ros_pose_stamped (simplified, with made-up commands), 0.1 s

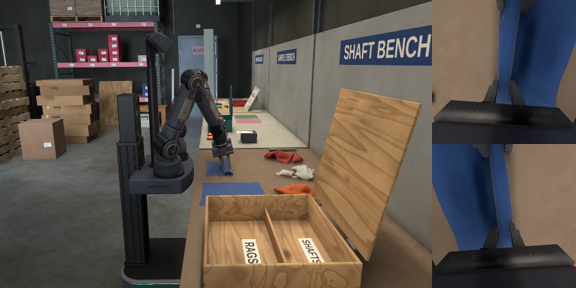R 362 -65 825, 21 0 -98, 98 0 21, 26. L 362 77 825, 22 0 -98, -98 -1 -22, 25. Base. Camera 295 -1817 1374, 1 97 -23, 100 -1 -1
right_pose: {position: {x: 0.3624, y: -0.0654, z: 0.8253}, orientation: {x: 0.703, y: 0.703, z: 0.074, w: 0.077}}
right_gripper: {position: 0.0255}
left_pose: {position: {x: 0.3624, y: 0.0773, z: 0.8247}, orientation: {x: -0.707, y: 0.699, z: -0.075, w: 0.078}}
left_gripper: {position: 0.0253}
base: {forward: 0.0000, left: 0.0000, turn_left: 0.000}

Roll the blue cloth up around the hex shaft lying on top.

right_pose: {position: {x: 0.3582, y: -0.0651, z: 0.8250}, orientation: {x: 0.698, y: 0.694, z: 0.124, w: 0.127}}
right_gripper: {position: 0.0002}
left_pose: {position: {x: 0.3586, y: 0.0782, z: 0.8250}, orientation: {x: -0.700, y: 0.691, z: -0.126, w: 0.130}}
left_gripper: {position: 0.0004}
base: {forward: 0.0000, left: 0.0001, turn_left: 0.000}
